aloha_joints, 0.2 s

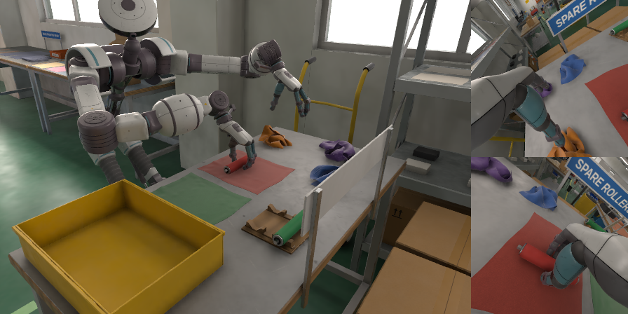R joints 106 30 -80 106 42 -86 75, 770 15 874, 0 -1 -100, 100 -3 0, 46, tips 21 24 153, 30 91 154, 6 90 154. L joints 111 52 -65 102 59 -84 50, 823 263 1042, -1 0 -100, -100 -7 1, 119, tips 22 14 152, 30 -130 154, 6 -130 154. Torso joints 370. Base. Camera 1516 -961 1465, -56 71 -42, 78 62 1
[1.944, 0.905, -1.130, 1.786, 1.025, -1.475, 0.866, 1.00, 0.022, 0.014, 0.152, 0.030, -0.130, 0.154, 0.006, -0.130, 0.154, 1.855, 0.515, -1.402, 1.846, 0.730, -1.509, 1.315, 0.39, 0.021, 0.024, 0.153, 0.030, 0.091, 0.154, 0.006, 0.090, 0.154, 0.370, 0.000, 0.000, 0.000]

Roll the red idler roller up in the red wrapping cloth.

[1.945, 0.905, -1.130, 1.786, 1.025, -1.475, 0.866, 1.00, 0.022, 0.014, 0.152, 0.030, -0.130, 0.154, 0.006, -0.130, 0.154, 1.855, 0.516, -1.401, 1.846, 0.730, -1.509, 1.315, 0.39, 0.021, 0.024, 0.153, 0.030, 0.091, 0.155, 0.006, 0.091, 0.154, 0.370, 0.000, 0.000, 0.000]
